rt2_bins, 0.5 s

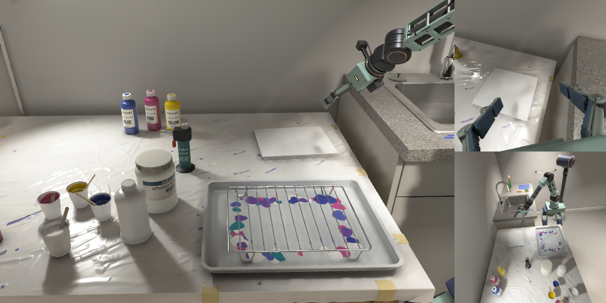R 361 -546 192, 24 -64 -73, -85 -50 17, 132. Camera 739 607 652, -1 -87 -49, -100 2 -1

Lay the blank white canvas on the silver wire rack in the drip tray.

0 181 124 69 136 97 152 17
